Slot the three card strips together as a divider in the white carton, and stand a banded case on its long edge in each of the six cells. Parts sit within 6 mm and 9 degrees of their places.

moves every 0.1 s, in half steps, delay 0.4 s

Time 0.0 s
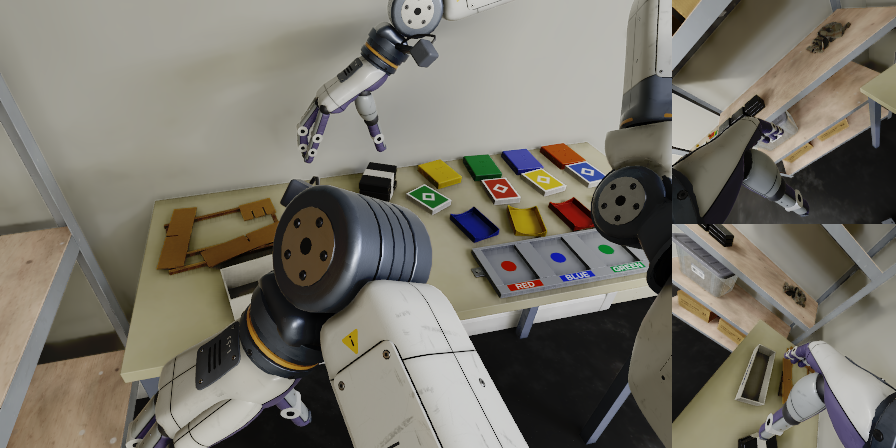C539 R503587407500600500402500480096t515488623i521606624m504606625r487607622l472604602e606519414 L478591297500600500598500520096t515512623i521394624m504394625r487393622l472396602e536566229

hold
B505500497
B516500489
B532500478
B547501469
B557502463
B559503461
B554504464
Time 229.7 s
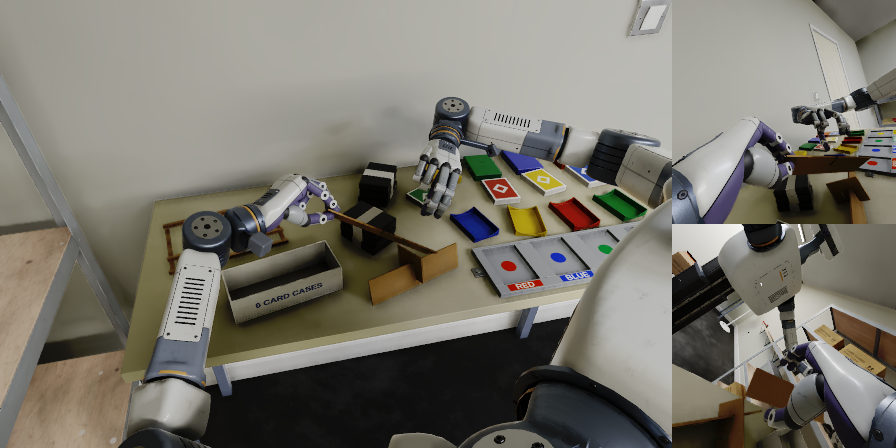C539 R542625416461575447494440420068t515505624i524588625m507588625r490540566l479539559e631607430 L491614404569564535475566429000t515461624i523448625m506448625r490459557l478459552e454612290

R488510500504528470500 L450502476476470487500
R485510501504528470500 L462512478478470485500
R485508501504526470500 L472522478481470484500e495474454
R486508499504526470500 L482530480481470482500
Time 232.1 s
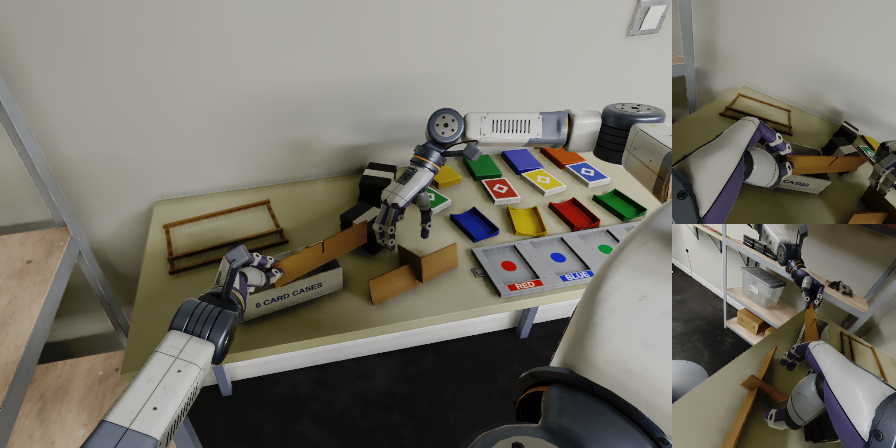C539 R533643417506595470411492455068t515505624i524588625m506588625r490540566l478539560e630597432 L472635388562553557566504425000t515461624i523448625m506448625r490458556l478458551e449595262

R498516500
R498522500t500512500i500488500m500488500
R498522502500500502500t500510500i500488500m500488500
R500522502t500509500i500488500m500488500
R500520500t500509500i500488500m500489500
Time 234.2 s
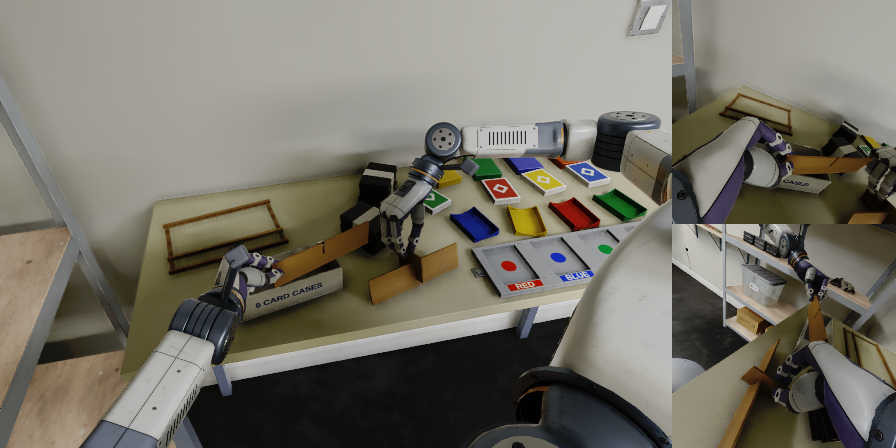C539 R533650417506595469411491455002t515537625i524553626m507553625r490540566l479539560e630601432 L471635388562553557566504425000t514461624i523448625m507447625r490458556l478458551e449595262

Rt503525488i497489494m499489493
Rt502523490i497489495r500500497l501501497
Ri497488495r500500497
Rl500500498
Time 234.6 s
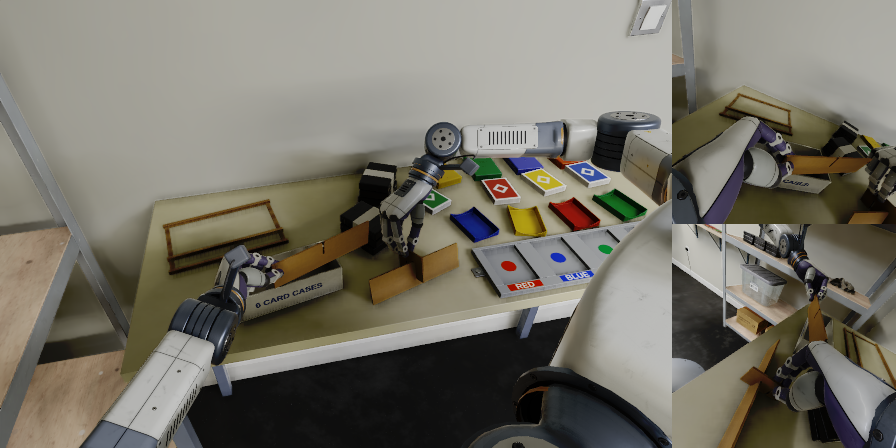C539 R533650417506595469411491455000t516539624i524552625m506552625r490540565l479539558e630601432 L471635388562553557566504425000t514461624i523448625m507447625r490458556l478458551e449595262

Rr500500497l500500498
hold
R500498500r500501497l500501498 L500502498
R500488500 L504504491500498500500t502485494
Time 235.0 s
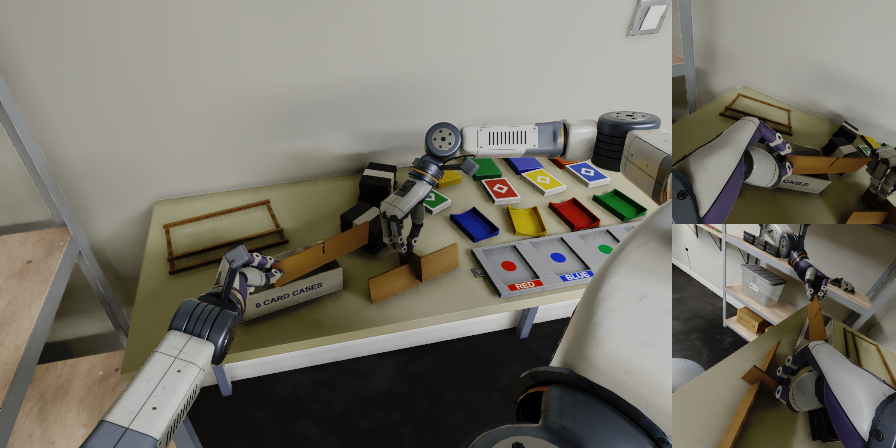C539 R533650417506595469411491455000t516539624i523552625m508552624r490540561l479540555e630601432 L471635388562553557566504425000t514461624i523448625m507447625r490458556l478458551e449595262

R500476500r500501498l500501498e499482504 L511506478
R503462496504496501500 L520512459500494498500
R506452493509492504500 L527516446501494496500
R508454489513488507500r500501499l500501499 L533528446499492496500
R509460487516486509500 L537536459
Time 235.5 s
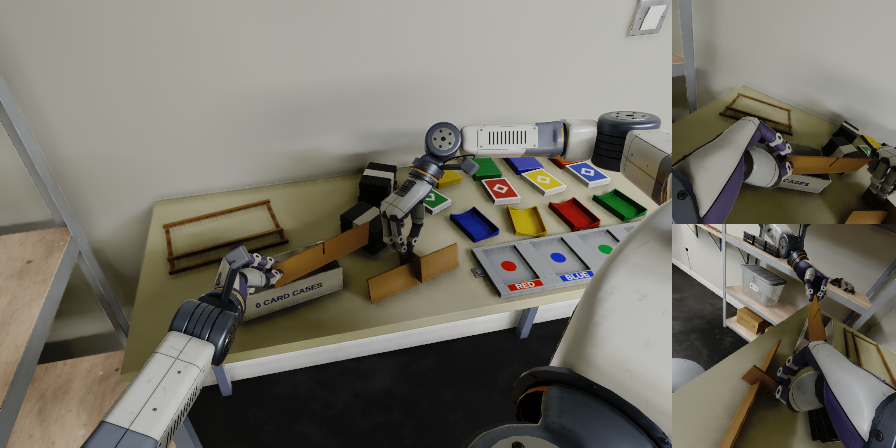C539 R533649418505595469411491455000t516539624i522552625m508552624r490541558l478541553e630600432 L472635388562553558567504425000t515461624i523448625m507447625r490458556l478458551e450596260

R511468488516484509500 L538548481498496498500
R511468488518484512500r499501499 L538552504
R511468488518484512500 L540552516
R511470488516486509500 L542546523
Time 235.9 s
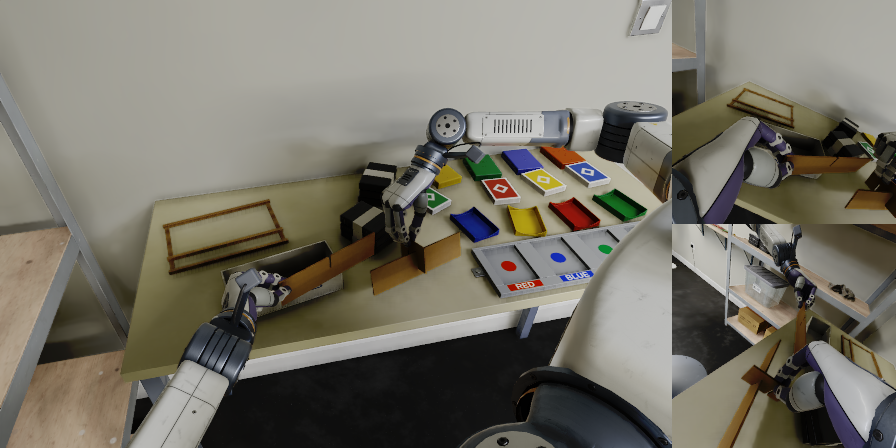C539 R534641416504597476414491450000t516539624i522552625m508552624r490541557l478542551e632595432 L477639378560552560570502428000t515461624i523448625m507447625r490458556l478458551e454603250

R510474490513488507500 L547536528
R508482491509490506500 L553526531
R503490496505494503500 L554514535e514548542
L556504538e512542543
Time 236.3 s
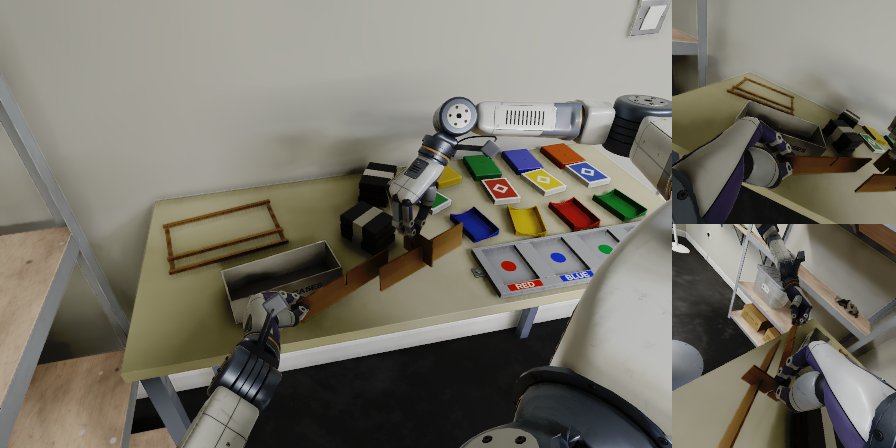C539 R535635414499599488420492440000t516539624i522552625m508552624r490542556l478542551e635593432 L484649379560552561570501429000t515461624i523448625m507447625r490458556l478458551e457614253

L556500538e513540547
L556500538e517544546
L556502538e521542549
L556502538e521540549
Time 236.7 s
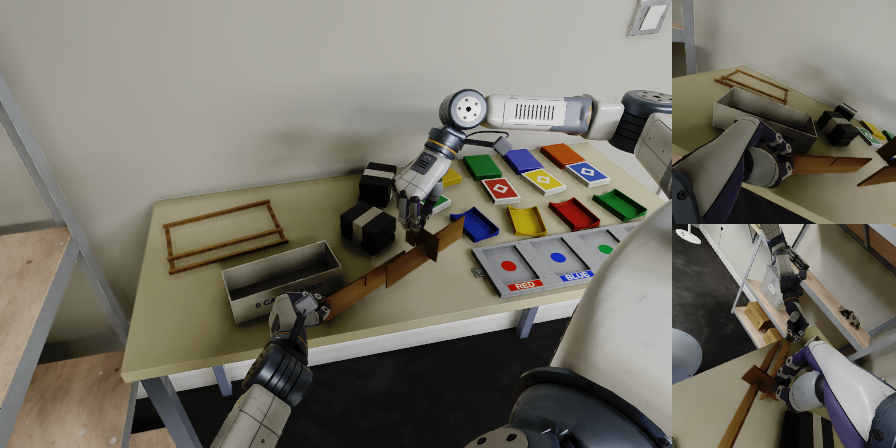C539 R536632413496600494424493436000t516539624i522552625m508552624r489542556l478542551e635592432 L494653385560552561570501429000t515461624i523448625m507447625r490458556l478458551e459624260

L556502538e523538549
L554502535e525536550
L545500530
L533500521
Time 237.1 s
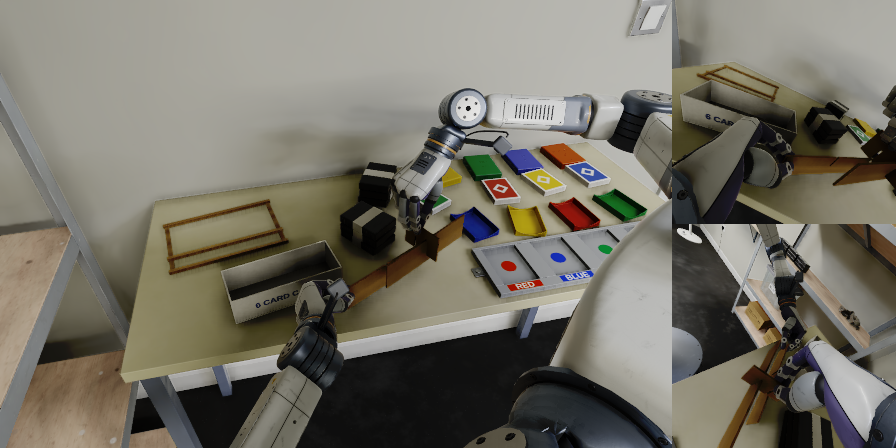C539 R536632413496600493424493436000t516539624i522552625m508552624r489542556l478542551e635592432 L505653392560552561570501429000t515461624i523448625m507447625r490458556l478458551e463632269

Rm497489494r500501500 L518500512
hold
L500500500
Rm501491495
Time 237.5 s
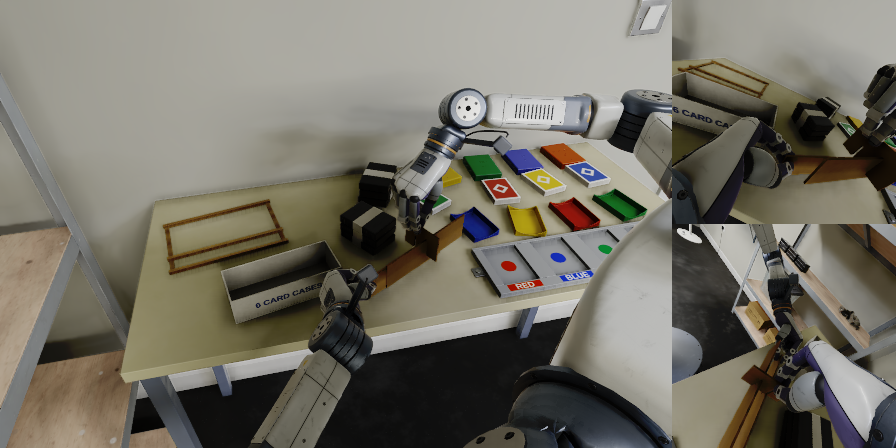C539 R536632413496600493424493436000t516539624i522552625m508552624r489542556l478542551e635592432 L514653398560552561570501429000t515461624i523448625m507447625r490458556l478458551e467637277

hold
R500504500 L500502500
R500510502500498502500m499490495 L500504500502500500500
R500516502500496502500 L498506500
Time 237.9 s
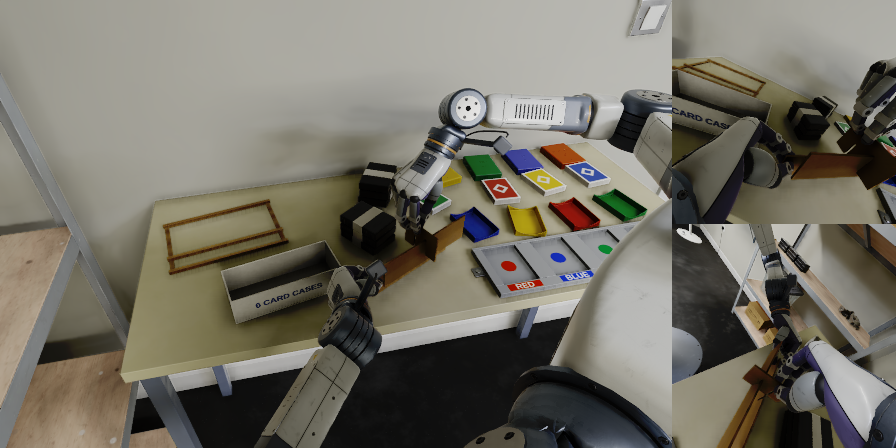C539 R536632413496600493424493436000t515539624i522552625m504551624r490543556l478542551e635592432 L516653399560552561570501429000t515461624i523448625m507447625r490458556l478458551e468638278

R497518504 L498508500
R497520504498496500500m497489494 L498508500500502500500
R497520504498496500500 L500508500
R500514502498496500500
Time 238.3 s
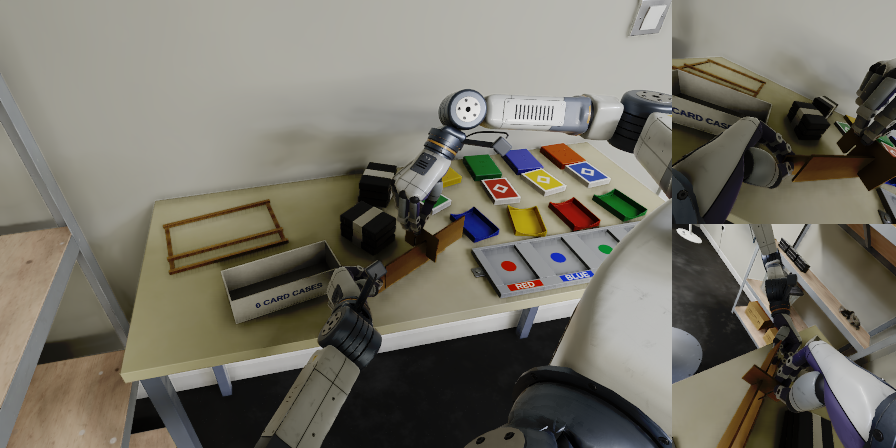C539 R536633414496600493424492435000t515539624i522552625m508551624r490543556l478542551e635593432 L516654399560552561570502429000t515461624i523448625m507447625r490458556l478458551e468639278

R500508500m503493496 L500502500
R500502500
hold
Rt501522491m499490495
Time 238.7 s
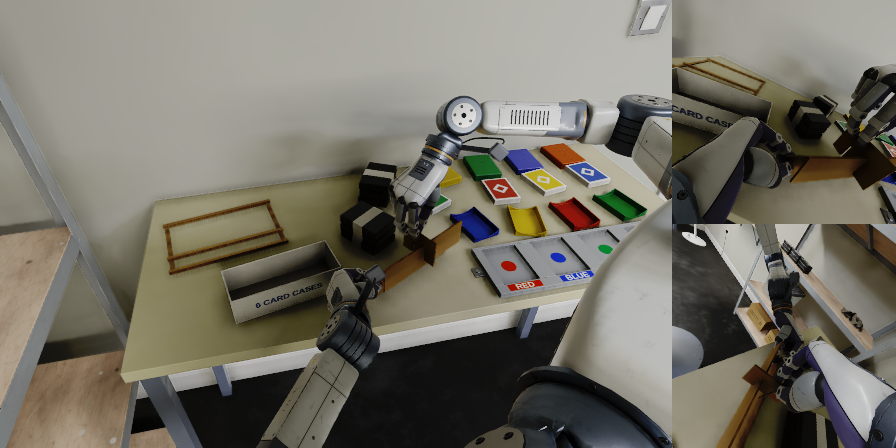C539 R536637414496600492426492433000t515539624i522552625m502550624r490543556l478542551e634594432 L515655399560552560570502428000t515461624i523448625m507447625r490458556l478458551e468639277

hold
hold
hold
hold
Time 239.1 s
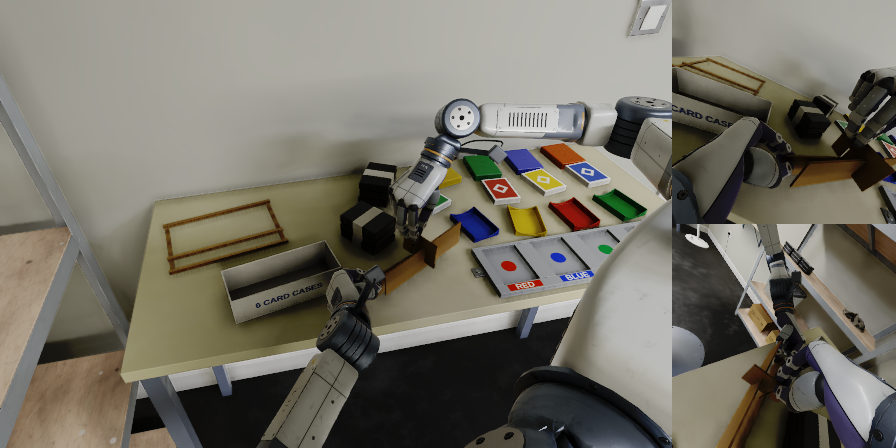C539 R536637414496600492427492433000t515539624i522552625m507552625r490543556l478542551e634595432 L515655399561552560570502428000t515461624i523448625m507447625r490458556l478458551e468639277

R500500502500500502500
R500502502
R500502502500502502500
hold
hold
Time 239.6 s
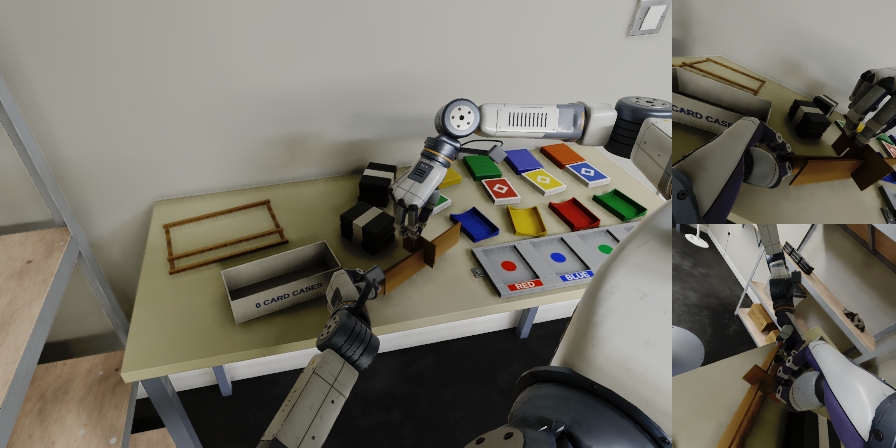C539 R536637414496600492427491433000t515539624i522552625m504551625r490543556l478542551e634595432 L515655399560552560570502428000t515461624i523448625m507447625r490458556l478458551e468639277

hold
R498502500
R498502500502500502500
R498506500
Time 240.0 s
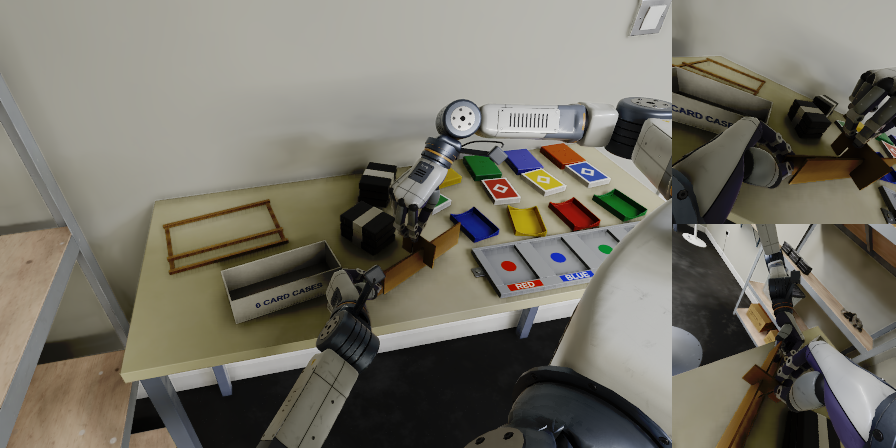C539 R536638414495600492426491433000t515539624i522552625m504551625r490543556l478542551e635595432 L515655399560552560570502428000t515461624i523448625m507447625r490458556l478458551e468639277

R500506498
R500508498t500522491
R500508500
R500510500
R500510500
R500510500
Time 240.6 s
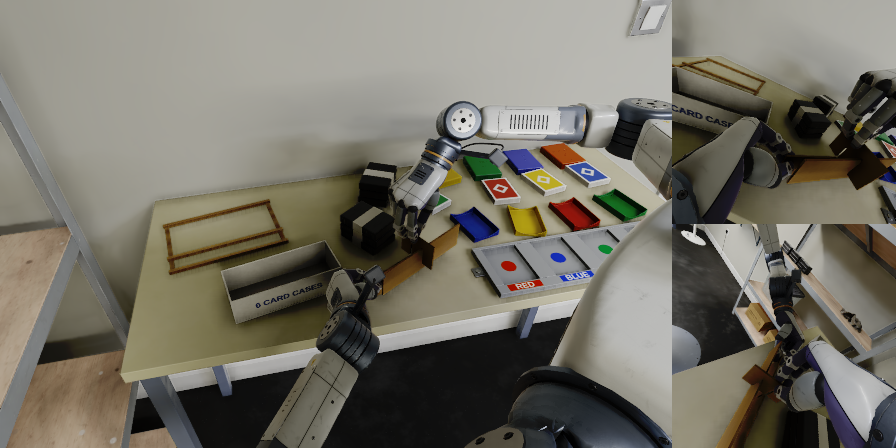C539 R535639414494600493426490433000t515539624i522552625m504551625r490543556l478542551e635595432 L515655399560552560570502428000t515461624i523448625m507447625r490458556l478458551e468639277

R500508500
hold
hold
hold
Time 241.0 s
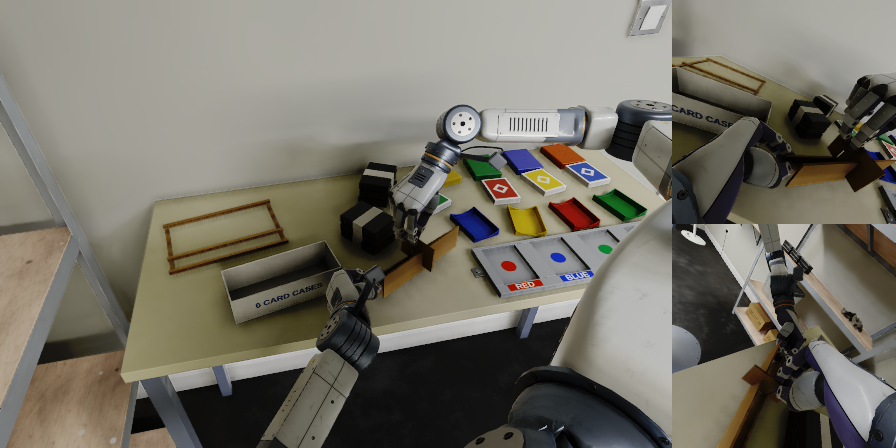C539 R535640414494600492426490433000t514539624i522552625m504551625r490543556l478542551e635596431 L515655399560552560570502428000t515461624i523448625m507447625r490458556l478458551e468639277

R500504500
R500508500
R500512500
R500514500498502500500e500500500
R500514500e500500500
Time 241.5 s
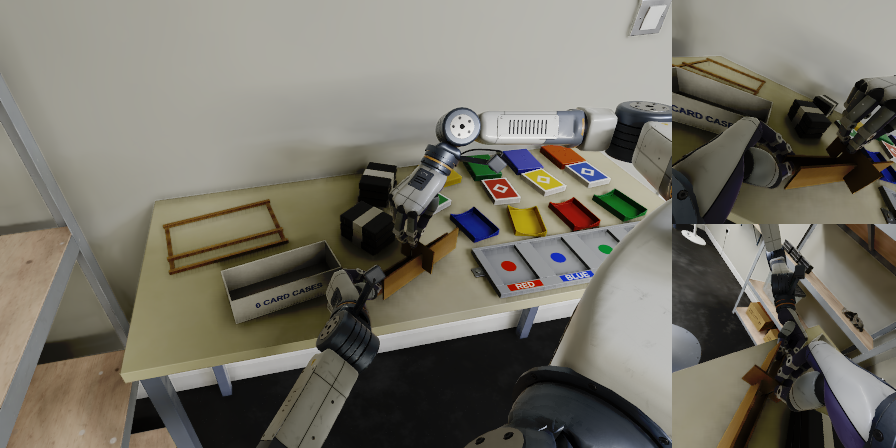C539 R535641414494600492426490433000t514539624i522552625m504551625r490543556l478542551e635596431 L515655399560552560570502428000t515461624i523448625m507447625r490458556l478458551e468639277

R502512500e502496500
hold
hold
hold
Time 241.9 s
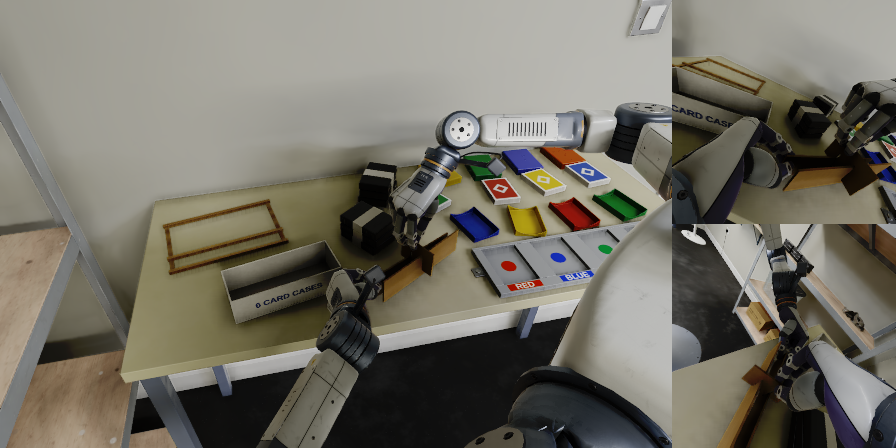C539 R535643414494599492426490434000t514539624i522552625m504552625r490543556l478542551e635597431 L515655399560552560570502428000t515461624i523448625m507447625r490458556l478458551e468639277

R498504500 Li499507497m499507496
R498506500
R500508500500500498500
R500506500
R500506500502502498500
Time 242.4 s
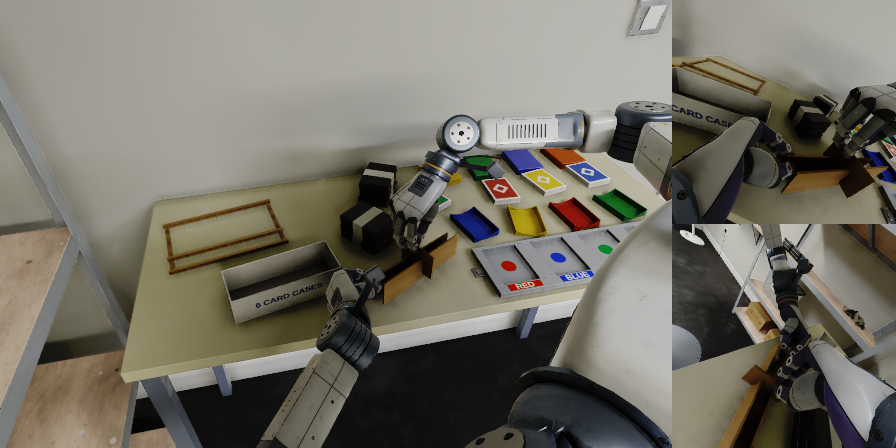C539 R536645414494599492426490434000t514539624i522552625m504552625r490543556l478542551e635596431 L515655399560552560570502428000t515461624i524448625m507447625r490458556l478458551e468639277

R500506500
R500508500t499521490
R500510500
R500510500
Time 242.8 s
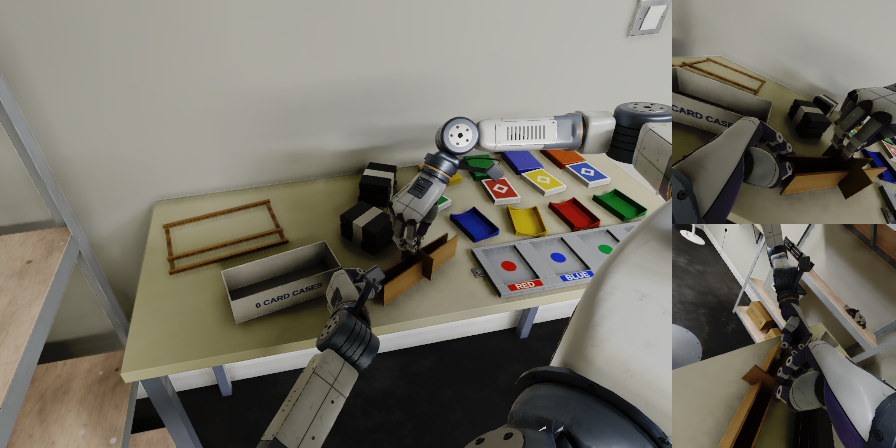C539 R536646414495600492425491434000t514539624i522552625m504552625r490543556l478542551e635597431 L515655399560552560570502428000t515461624i525448625m507447625r490458556l478458551e468639277

R500510500
R500510500
R500510500
R500510500
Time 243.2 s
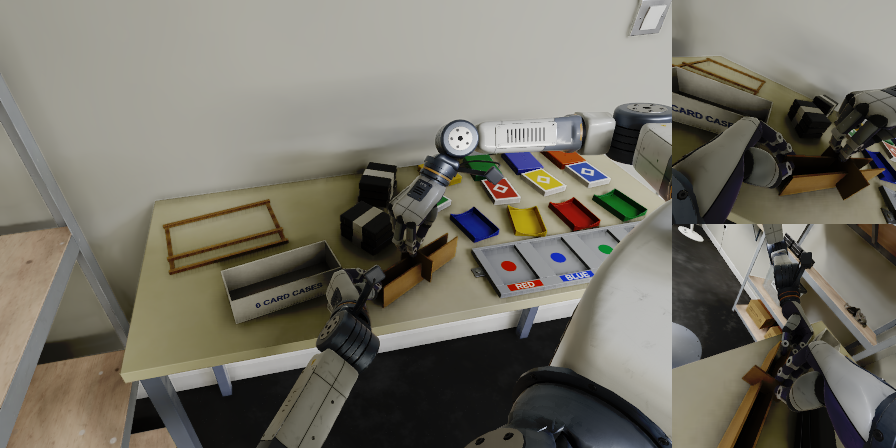C539 R536647414495600493425491435000t514539624i522552625m504552625r490543556l478542551e635597431 L515655399560552560570502428000t515461624i525448625m507447625r490458556l478458551e468639277

L500500500
hold
hold
hold
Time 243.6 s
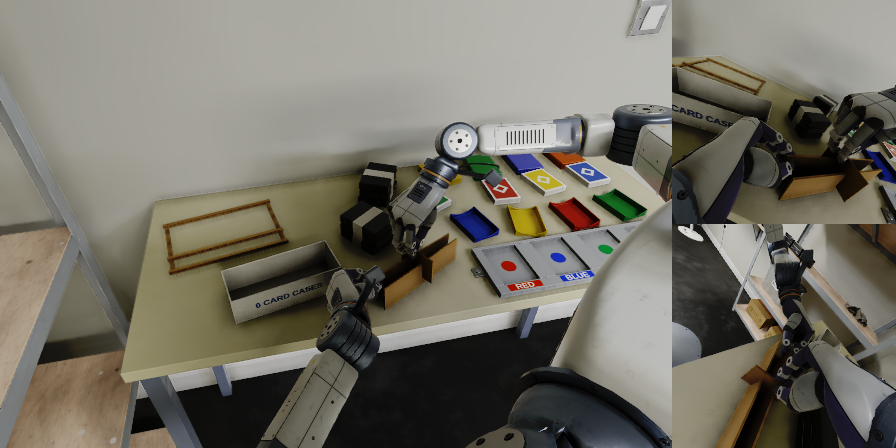C539 R535648414495600493425491435000t514540623i522552625m504552625r490543556l478542551e635598431 L515655399560552560570502428000t515461624i525448625m507447625r490458556l478458551e468639277

R500508500 Lt501493498i499503499m499504499
R500506500 Lt500501500i500501500m500501500
R500504500 Lt500502500i500498500m500498500
R502502500 Lt500504500i500496500m500496499
Lt500502500i500496500
hold
R500502500 Li500497500m500498501r500502503l500500502
Li499498500r500502506l500501503
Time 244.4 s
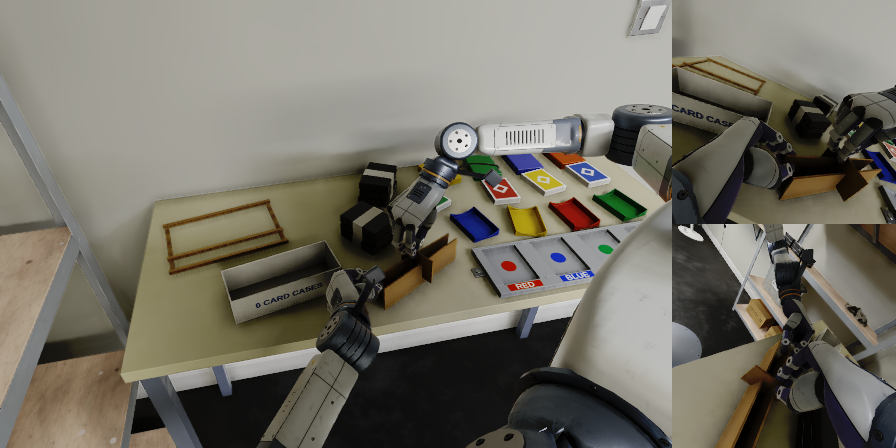C539 R535648414495600493425491435000t514539623i522552625m504552625r490543556l478542551e635598431 L515655399561552560570502428002t515463624i525446625m507445625r490458556l478458551e468639277

Lr500502506l500501503
L496500497r500500503l501502506
L491500494r500500502
Rt500520492m501489494 L484500489r500500502
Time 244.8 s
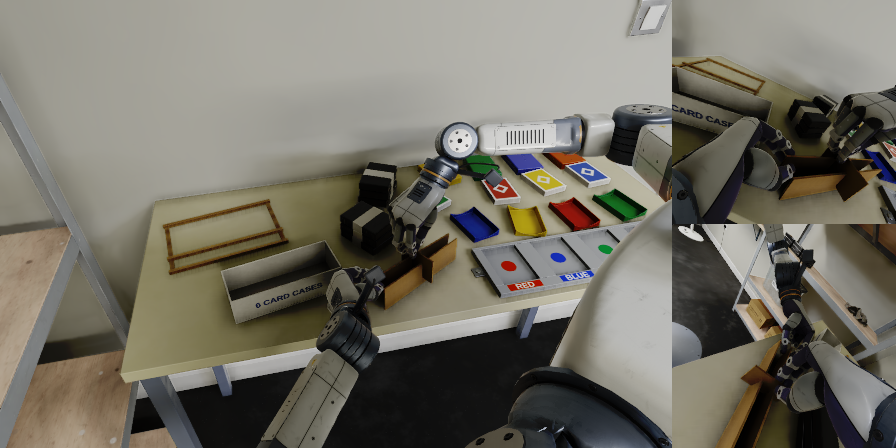C539 R536648414495600493425491435000t514539623i522552625m504552625r490543556l478542551e635598431 L516655399561552560570502428007t515465624i525442626m507442625r490459559l478459553e468639277

L481498484r500500502
R500500500 L477496481r500500502l500500501
R500496500 L470490478r500500502
R500492500 L470488478
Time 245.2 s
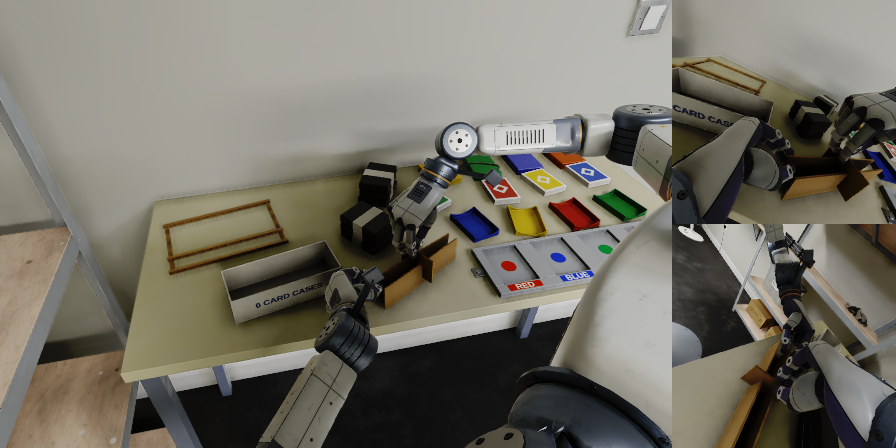C539 R536648414495600493425491435000t514539623i522552625m505552625r490543556l478542551e635598431 L514655398561552560570502428008t515465624i524442626m507442625r490460563l479461559e467638276

R500488500 L473486480
R500486500 L483490484e487480483
R500486500 Le491486492
R500490500t501522491m497488493
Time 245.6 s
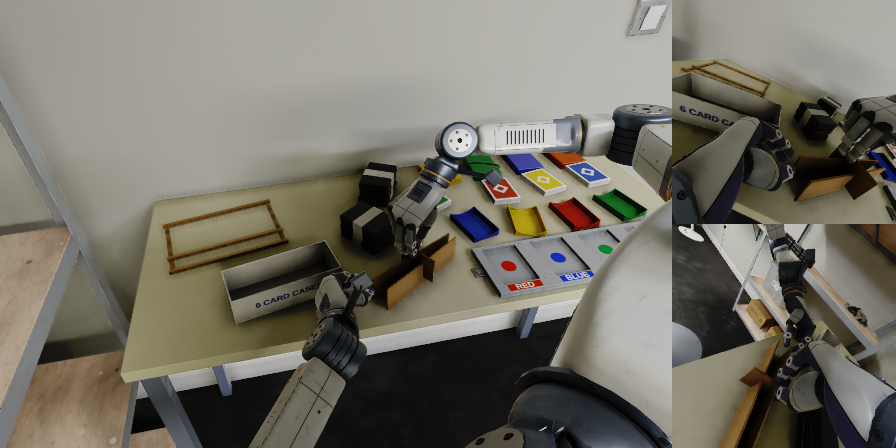C539 R536648414495600493425491435000t514539624i522551625m508551625r490543556l478542551e635597431 L509654394560552561570502428008t515465624i524442626m507442625r490460566l479461559e465634271

R500494500
hold
Ri499489495m502490494
hold
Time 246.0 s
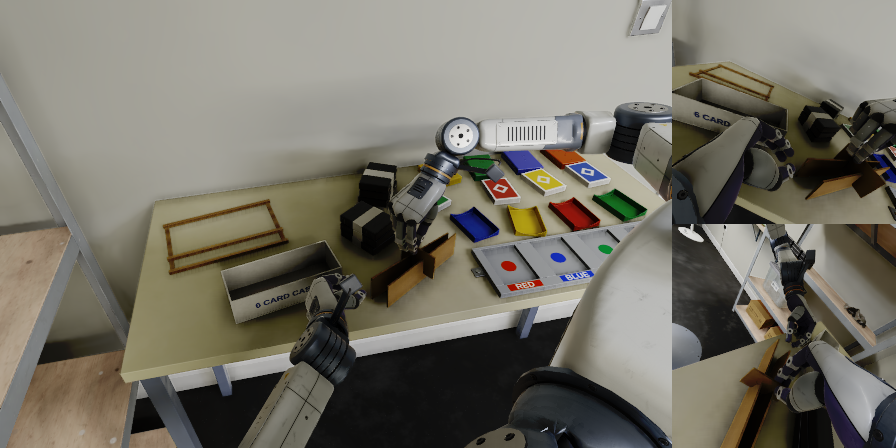C539 R536645414495600493425491435000t513539624i522551625m506552625r490543556l478542551e635597431 L507652392561552560570502428008t515465624i524442626m507442625r490460566l479461559e463631268

hold
Ri497492496
hold
L498498500t500504501i500496500m499495500
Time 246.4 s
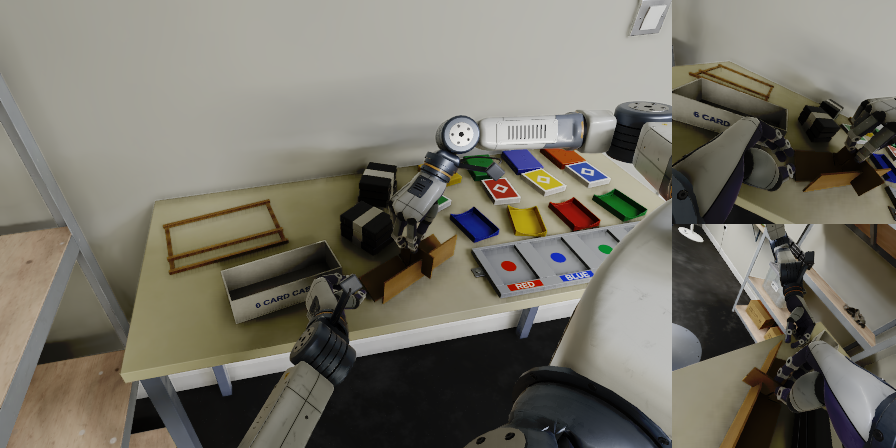C539 R536645414495600493425491435000t513538624i524550625m503551625r490543556l478542551e635596431 L507652392561552560570502428008t515465624i524442626m507442625r490460566l479461559e463631268

R500492500t503522491i498490496 L495494497
R500484498498502500500 L487486491t500504500i500496500
R501484494495508497500 L475472483m500499500
R502494490493512494500 L462458478498498498500
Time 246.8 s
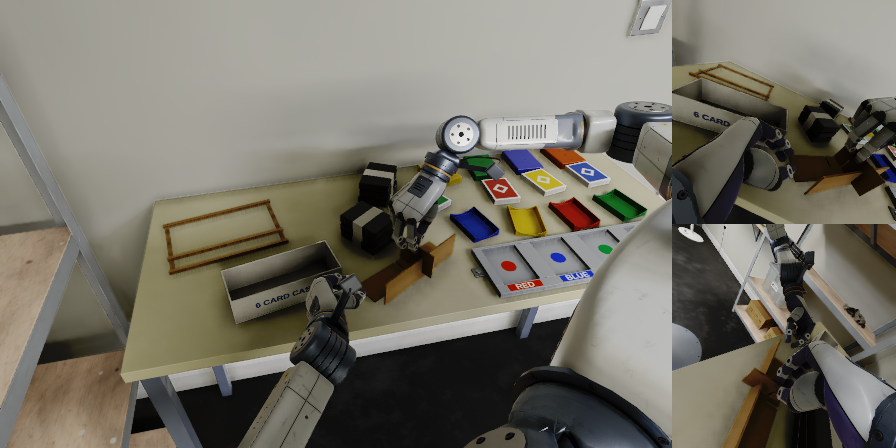C539 R536645414495600493425491435000t512539624i523551625m503551625r490543556l478542551e635596431 L507652392561552560570502428009t515465624i524441626m507441625r490460566l479461559e463631268

R502502490491516492500 L452452486494498491500
R502506490491516492500 L447454501485496483500
R502506490489516492500 L450462516480494478500
R504506489489516492500 L458472526477492475500
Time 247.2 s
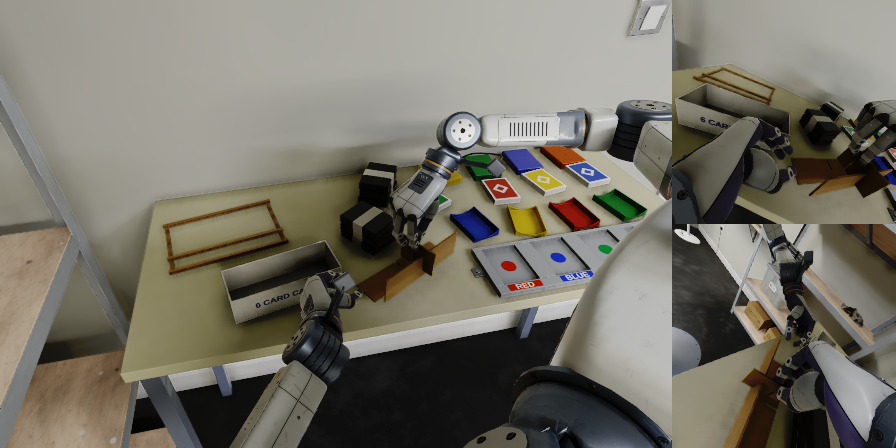C539 R536643413496599490422491438000t513539624i524551625m503551625r490543556l478542551e636596431 L503648389560552561570502429017t515469624i524437626m506437625r490460566l479461559e460627265

R504504489489516492500 L463476529477492475500e476454536
R504504489491516494500 L465478530477494475500e480456539
R504504491491516494500t504522491i497489495m502489494 L463478529477494475500e483460535
R504506491491516492500 L463480529477492473500
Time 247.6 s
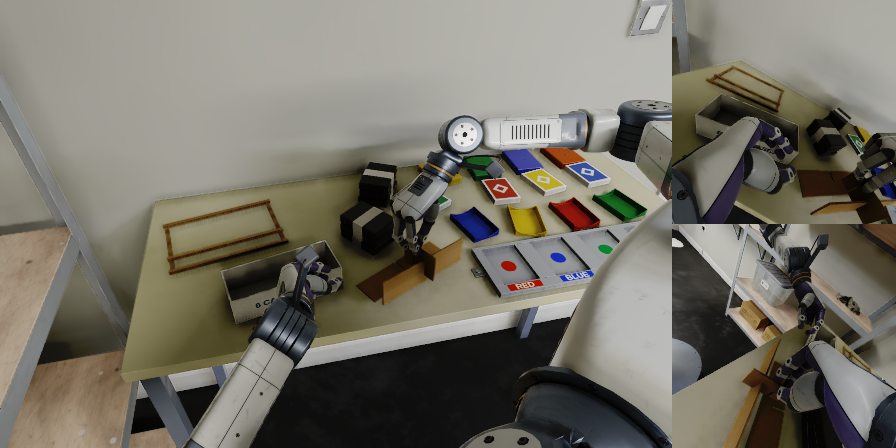C539 R536644411500599484416492447000t513539624i524551625m503551625r490543556l478542551e636596431 L493640391565550557572484432017t515469624i524437626m506437625r490460566l479461559e454616268

R502506488489516492500 L465480530477492473500
R502504488489516492500 L465478530477492473500
R504504489491516494500 L465478530477494475500
R504504489491516492500 L465478530477492475500
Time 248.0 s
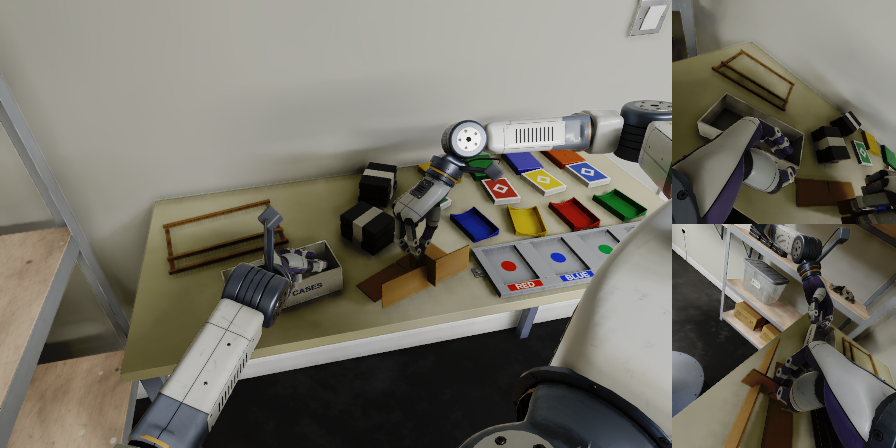C539 R537644408503598478410493457000t514539624i524551625m507551625r490543556l478542551e638596431 L487636396571547553570463439017t515469624i524437626m506437625r490460566l479461559e451608275

R504510489491516494500 L470480529480494478500
R502514490491514494500 L473482523484494480500
R503520495495510495500 L480488516489496485500
R500520498 L488492510492498490500
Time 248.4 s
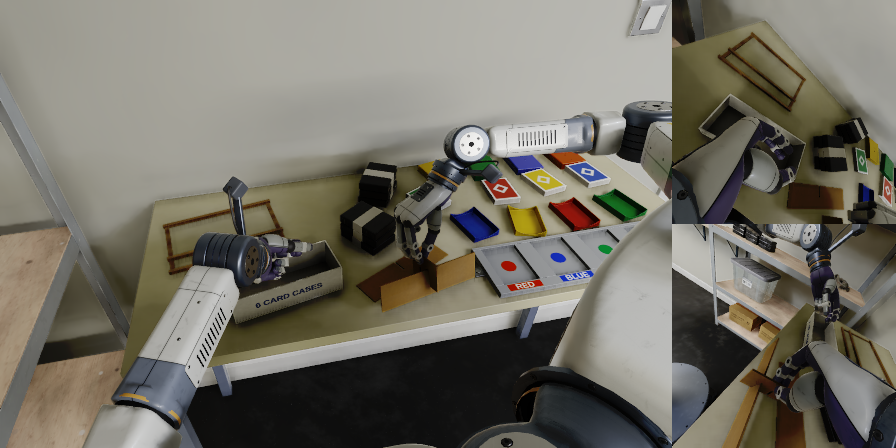C539 R538645406505596472406495467000t514539624i524551625m508551625r490543556l478542551e639596431 L481632402576542549565442450017t515469624i524437626m506437625r490460566l479461559e450605283

R500514500t504522490m497488493
R500508500
L500500500
hold
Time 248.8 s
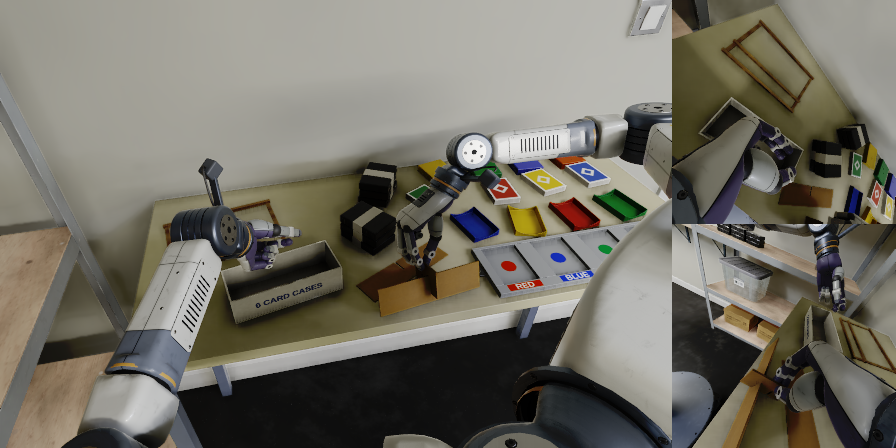C539 R539648405506594467404497474000t514539624i524551625m508551625r490543556l478542551e640597430 L477629405579538548559431457017t515469624i524437626m506437625r490460566l479461559e451604288

hold
R500502502
R500504502
R500508502t505522491
R500508500
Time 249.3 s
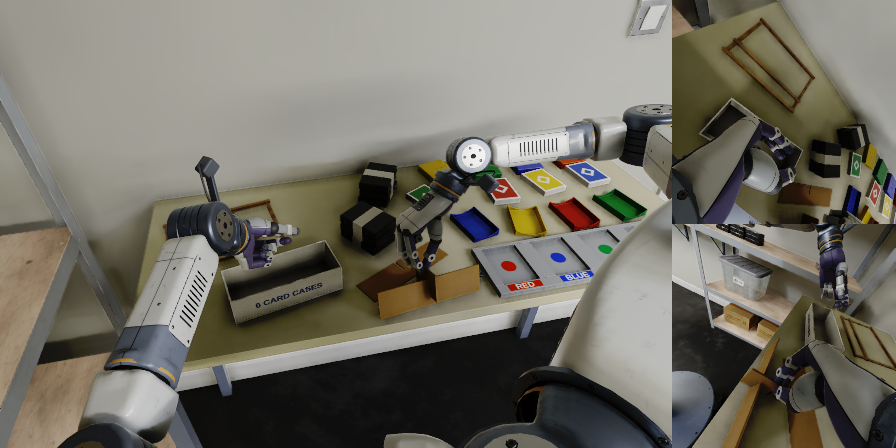C539 R539649404506594468404497474000t515539624i524551625m508551624r490543556l478542551e640597430 L476629406579538548559431458017t515469624i524437626m506437625r490460566l479461559e451604289

hold
hold
hold
Rt502512496i498495498m498493496
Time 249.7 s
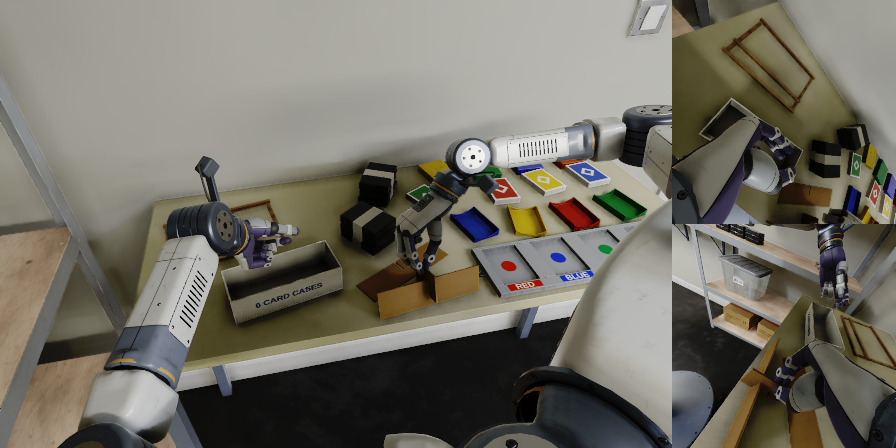C539 R539650405506594468404497474000t515538624i524551625m508551624r490543556l478542551e640598430 L476629406579538548559431458017t515469624i524437626m506437625r490460566l479461559e451604289

Rt500501500i500499500m500499500
Rt500498500i500502500m500502500
Rt500496500i501505500m500504500
Rt500494500i501508500m501510500r500499502l500499501
Rt500494500i500509500m499509500r500500504l501498505
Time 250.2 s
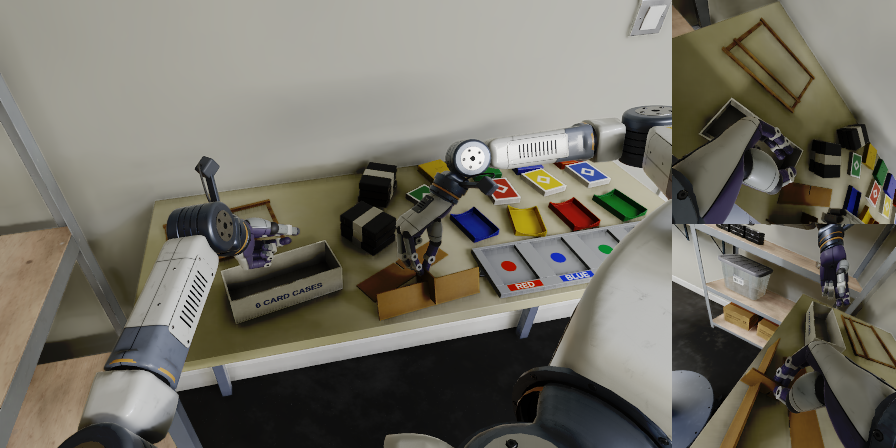C539 R538651405506594468404497474000t515537624i524551625m509551625r490543556l478542551e640598430 L476629405579538548559431458017t515469624i524437626m506437625r490460566l479461559e451604289

Rt500498500i499506500r500499503l500499503
Rm498502500r500498506l501498505
Rl501499504
Rt500501500r500500503
